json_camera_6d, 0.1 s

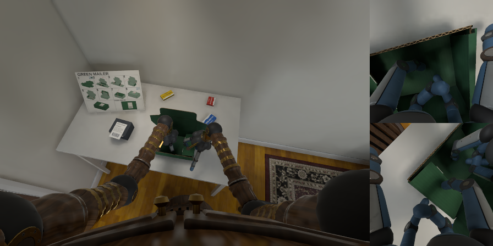R 60 153 1139, -30 41 86, 17 -86 47, 101, tips 0 -146 157, 48 1 179, 0 -26 114, -22 0 179. L -105 135 1204, 0 48 87, -94 30 -16, 101, tips 0 146 157, 31 -2 178, 0 25 113, -20 1 178. Base. Camera 1140, 0 -48 -88
{"right": {"position": [0.060, 0.153, 1.139], "rotation": [-0.938, -0.289, -0.193, 0.169, -0.864, 0.473], "gripper": 0.101, "thumb": [0.000, -0.146, 0.157], "index": [0.048, 0.001, 0.179], "middle": [0.000, -0.026, 0.114], "ring": [-0.022, 0.000, 0.179]}, "left": {"position": [-0.105, 0.135, 1.204], "rotation": [0.339, 0.823, -0.455, -0.941, 0.297, -0.165], "gripper": 0.101, "thumb": [0.000, 0.146, 0.157], "index": [0.031, -0.002, 0.178], "middle": [0.000, 0.025, 0.113], "ring": [-0.020, 0.001, 0.178]}, "base": [0.000, 0.000, 0.000]}

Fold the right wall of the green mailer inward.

{"right": {"position": [0.058, 0.158, 1.152], "rotation": [-0.988, -0.150, -0.034, 0.116, -0.872, 0.475], "gripper": 0.101, "thumb": [0.000, -0.146, 0.157], "index": [0.043, 0.000, 0.182], "middle": [0.000, -0.025, 0.113], "ring": [-0.022, 0.000, 0.179]}, "left": {"position": [-0.106, 0.143, 1.213], "rotation": [0.339, 0.825, -0.452, -0.941, 0.296, -0.165], "gripper": 0.101, "thumb": [0.000, 0.146, 0.156], "index": [0.032, -0.004, 0.180], "middle": [0.000, 0.025, 0.114], "ring": [-0.028, -0.001, 0.183]}, "base": [0.000, 0.000, 0.000]}
